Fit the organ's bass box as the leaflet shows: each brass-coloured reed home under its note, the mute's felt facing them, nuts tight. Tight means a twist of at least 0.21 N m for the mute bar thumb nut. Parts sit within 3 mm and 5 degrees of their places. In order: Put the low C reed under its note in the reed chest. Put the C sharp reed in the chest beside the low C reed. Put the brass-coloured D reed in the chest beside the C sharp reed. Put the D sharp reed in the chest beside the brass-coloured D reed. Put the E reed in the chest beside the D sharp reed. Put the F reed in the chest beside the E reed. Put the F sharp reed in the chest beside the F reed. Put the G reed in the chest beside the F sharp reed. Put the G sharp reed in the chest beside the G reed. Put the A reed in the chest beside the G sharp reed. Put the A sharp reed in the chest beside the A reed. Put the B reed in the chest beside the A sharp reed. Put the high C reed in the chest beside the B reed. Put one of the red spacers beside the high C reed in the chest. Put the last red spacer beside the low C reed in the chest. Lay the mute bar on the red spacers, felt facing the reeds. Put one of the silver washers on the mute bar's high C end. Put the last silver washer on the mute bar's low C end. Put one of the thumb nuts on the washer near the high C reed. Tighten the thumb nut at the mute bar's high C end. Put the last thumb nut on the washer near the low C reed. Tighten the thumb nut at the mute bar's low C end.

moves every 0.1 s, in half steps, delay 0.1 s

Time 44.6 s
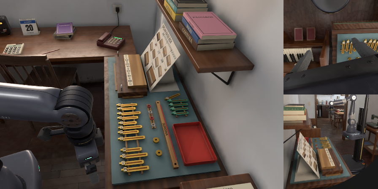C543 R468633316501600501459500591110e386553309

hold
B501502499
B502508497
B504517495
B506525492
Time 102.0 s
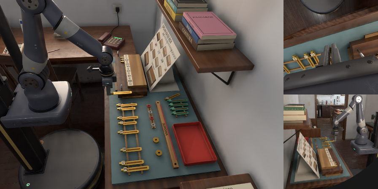C543 R460678443500600499485501599007e404557433

R462500604
R464502603
R469506603
R475512607
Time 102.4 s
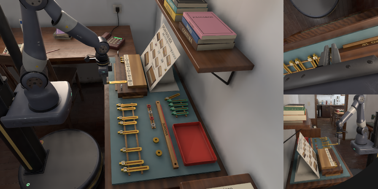C543 R452678466500600499485501599007e402557440

R480514609
R485516605
R485518607502500499500
R486518609
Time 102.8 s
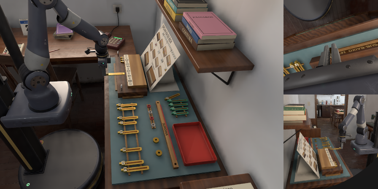C543 R448682490500600499485501599007e405561452

R486518609
R486520609
R486520602
R488520588
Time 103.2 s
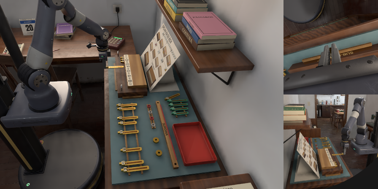C543 R444686516500600500485500599007e408567466

R491520574
R493524549
R496528530
R499516513
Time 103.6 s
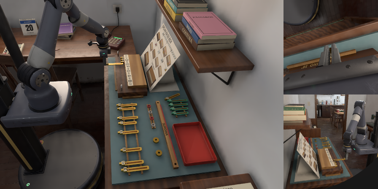C543 R443691525500600500485500599007e410573475

R499504503
hold
hold
hold
R499500498499500498500
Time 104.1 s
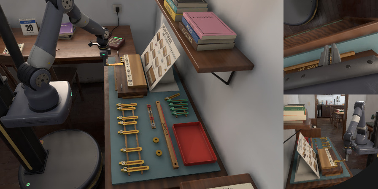C543 R443692526500600500485500599007e410574476

R511500500
R529498502
R544498505
R550498504
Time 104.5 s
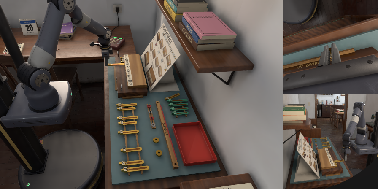C543 R448692526500600500485500599007e413576477

R553498505
R553498505
R551498506
R551498506
